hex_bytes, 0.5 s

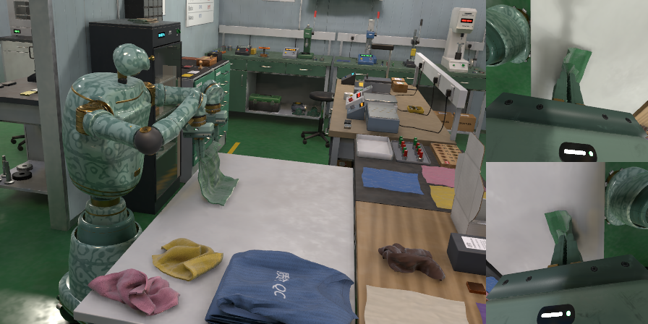R -134 602 1744, 11 99 -2, -97 12 20, 4. L -90 604 1965, 10 99 -3, 97 -11 -21, 4. Base. Camera 1599, 2 34 94, 100 -5 0

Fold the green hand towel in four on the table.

802A8798C7077FE804FC18045819808E67F87FAFC7800800800
